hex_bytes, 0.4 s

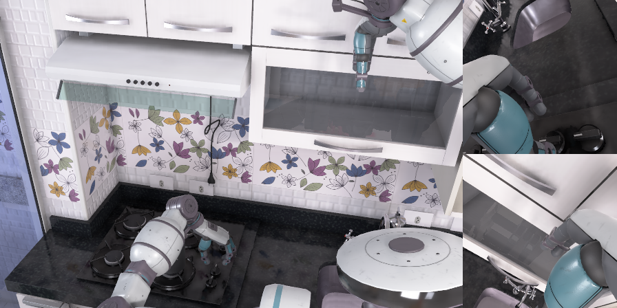R 321 392 1075, 0 100 0, 22 0 98, 119, tips 21 -14 152, 30 130 154, 6 130 155. L -38 1166 1257, -1 100 0, -100 -1 -10, 42, tips 21 -27 153, 30 -90 155, 6 -90 154. Camera 1265, 1 50 87, 100 -1 0

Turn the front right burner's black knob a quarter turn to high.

7FF8008008008008000008008008008008008008008008008118038F0800800800C598007868007FF87D8047FF869800
